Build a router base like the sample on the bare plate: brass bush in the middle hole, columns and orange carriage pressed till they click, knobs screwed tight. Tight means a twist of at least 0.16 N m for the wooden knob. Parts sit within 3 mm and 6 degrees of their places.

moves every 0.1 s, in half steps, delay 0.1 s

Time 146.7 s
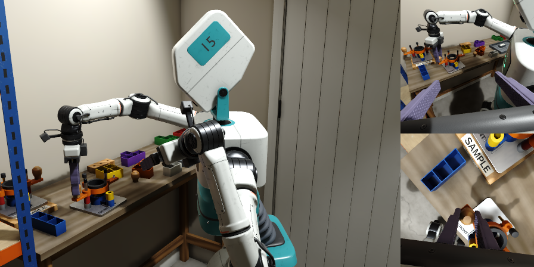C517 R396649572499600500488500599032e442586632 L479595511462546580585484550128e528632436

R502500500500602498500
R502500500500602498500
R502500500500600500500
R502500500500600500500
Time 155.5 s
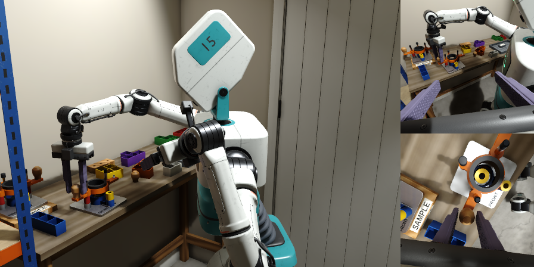C517 R396649572500600500599500486041e444583630 L479595511462546580585484550128e529632436

R500500502500400500500
R500500500500398500500
R500500500500398500500
R500500500500398500500
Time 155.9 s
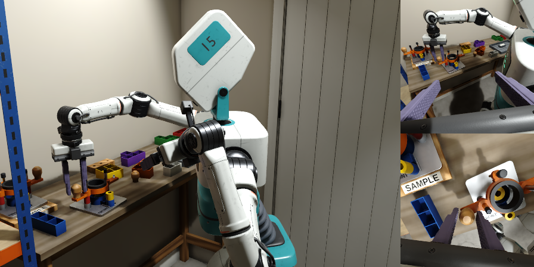C517 R396649572500600500582500557041e443585631 L479595511462546580585484550128e529632436

R500500500500398500500
R500500500500400500500
R500500500500400500500
R500500500500398500500e500500500
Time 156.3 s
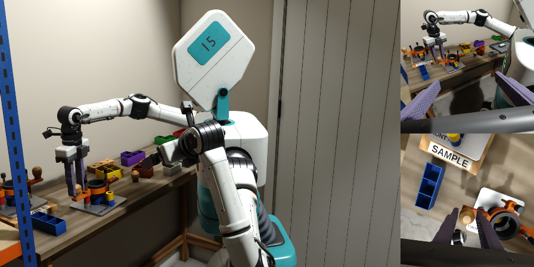C517 R396649573500600500519500598041e442587631 L479595511462546580585484550128e529632436

R500500500500398500500
R500500498500398500500
R500502500500398500500
R500500500500398500500
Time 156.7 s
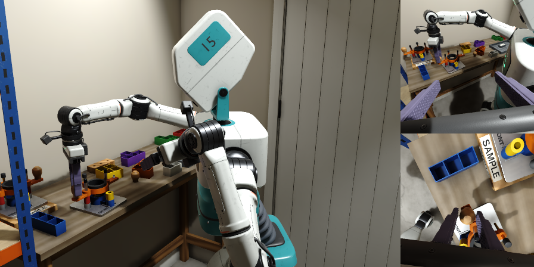C517 R396649572500600500445499584041e442588631 L479595511462546580585484550128e529632436

R500500500500400500500
R500500500500400500500
R500500500500398500500
R500500500500398500500
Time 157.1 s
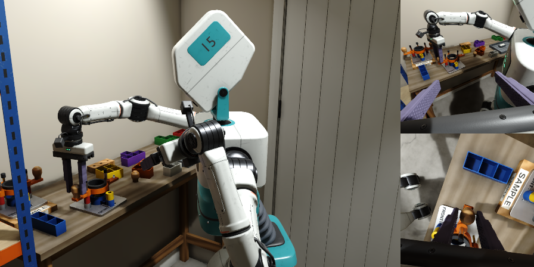C517 R396649572499600500403499523041e442589632 L479595511462546580585484550128e529632436

R500500500500398500500
R500500500500398500500
R500500500500398500500
R500500500500400500500
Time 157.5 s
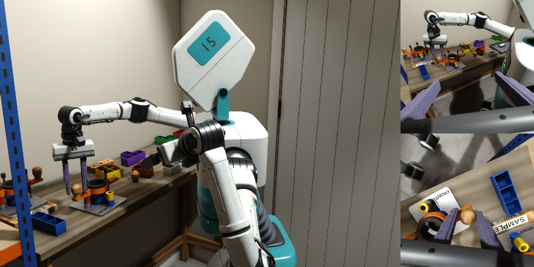C517 R396649572500600499415499448041e441591632 L479595511462546580585484550128e528632436

R500500500502400500500
R500500500502414500500
R500500500500454498500
R500500500500486498500
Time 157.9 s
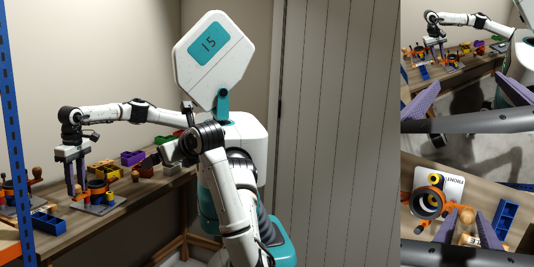C517 R396649572500600500465500406041e441592632 L479595511462546580585484550128e528632436

R500500500500498500500
R500500500500500500488
hold
hold
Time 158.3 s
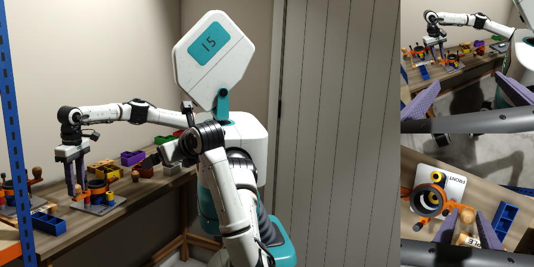C517 R396649573500600500467500406041e441592632 L479595511462546580585484550128e528632436

hold
hold
hold
R500500500500518500500
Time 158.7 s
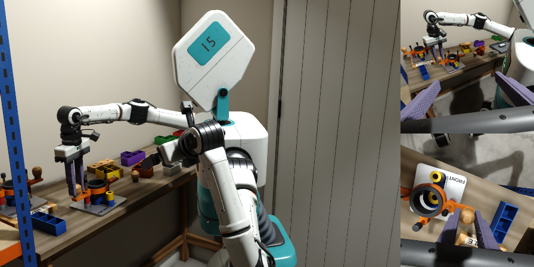C517 R396649572500600500467500406032e441592632 L479595511462546580585484550128e529632436

R500500500500558500500
R500502500500590502500
R500502500500600502500e502488502
R500502500500602500500
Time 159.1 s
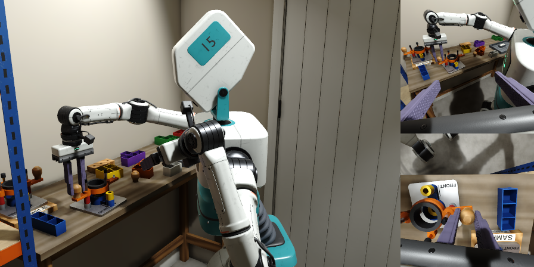C517 R396649572500600500427500432032e441592632 L479595511462546580585484550128e528632436

R500500500500604500500
R500500500500604500500
R500502500500604500500
R500502500500604500500
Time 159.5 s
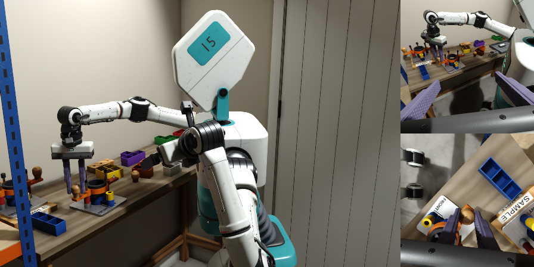C517 R396649572500600500400500503032e442590632 L479595511462546580585484550128e528632436

R500502500500602500500
R502502500500602500500
R502502500500604502500
R502502500500604502500
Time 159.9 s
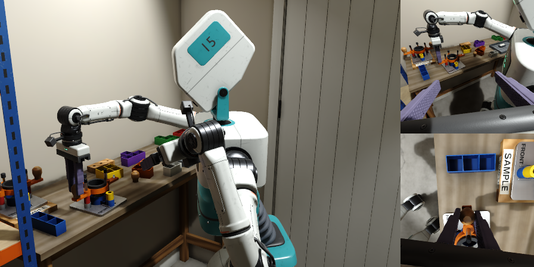C517 R396649572500600500431499572032e442589631 L479595511462546580585484550128e528632436

R502502500500602500500
R502502500500602500500
R502502500500604500500
R502502500500604500500e503486497
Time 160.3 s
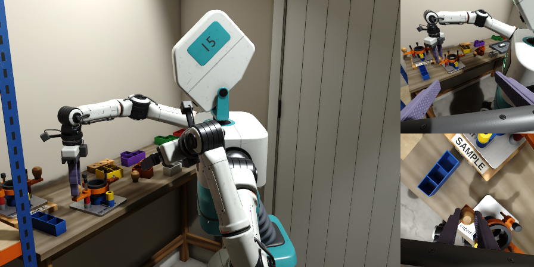C517 R396649572499600500501500600032e442587632 L479595511462546580585484550128e528632436

R502502500500604500500
R502502500500604500500
R502502500500602500500
R502502500500602500500
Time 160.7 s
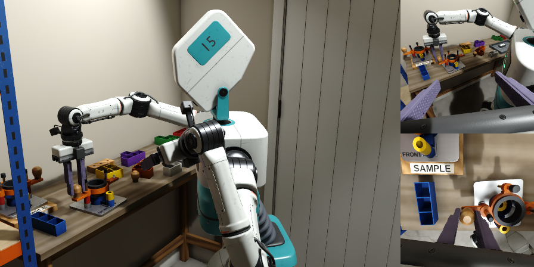C517 R396649572499600501572500570032e443585631 L479595511462546580585484550128e529632436

R502502500500604500500
R500502500500588498500
R500500502500548498500
hold
